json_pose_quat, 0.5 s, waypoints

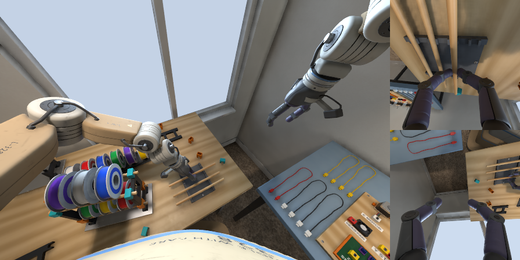R 417 -272 1106, 17 0 -99, -28 96 -5, 52, tips 0 -34 146, 0 34 147. L 350 19 825, 9 -41 -91, 86 48 -14, 5, tips 0 11 146, 0 -11 147. Base. Camera 99 1 1404, 67 2 -74, 3 -100 0
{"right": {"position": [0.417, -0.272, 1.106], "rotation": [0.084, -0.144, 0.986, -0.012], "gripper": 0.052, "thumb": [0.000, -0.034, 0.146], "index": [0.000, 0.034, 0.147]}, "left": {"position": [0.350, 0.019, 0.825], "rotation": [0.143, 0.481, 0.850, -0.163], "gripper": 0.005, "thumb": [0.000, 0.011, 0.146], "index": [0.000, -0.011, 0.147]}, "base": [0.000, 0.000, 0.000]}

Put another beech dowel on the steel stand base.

{"right": {"position": [0.417, -0.271, 1.106]}, "left": {"position": [0.410, 0.125, 0.897], "rotation": [0.080, 0.309, 0.938, -0.136], "gripper": 0.000, "thumb": [0.000, 0.004, 0.144], "index": [0.000, 0.000, 0.142]}, "base": [0.000, 0.000, -0.001]}
